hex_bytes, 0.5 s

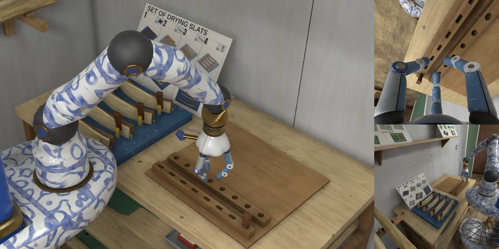R 83 1090 1222, -2 100 0, 68 2 73, 34, tips 0 -25 147, 22 12 146, -22 12 146. Base. Camera 1240, 1 60 80, 100 -2 0

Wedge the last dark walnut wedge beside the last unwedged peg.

26E7A4875895809872C37800800800800800800800800800800800800
